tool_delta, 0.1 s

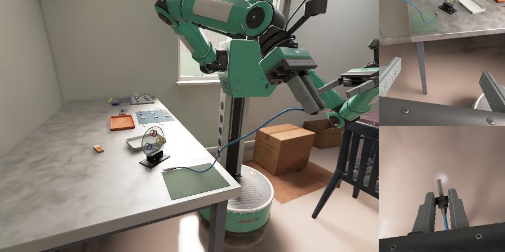R 238 80 338, 36 75 -55, -83 -1 -56, 18. L 487 96 608, -88 47 -7, -4 9 100, 110. Camera 349, 0 34 94, 100 -1 0

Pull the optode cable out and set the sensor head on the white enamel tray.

R486502491497499504482 L500500500500500500500
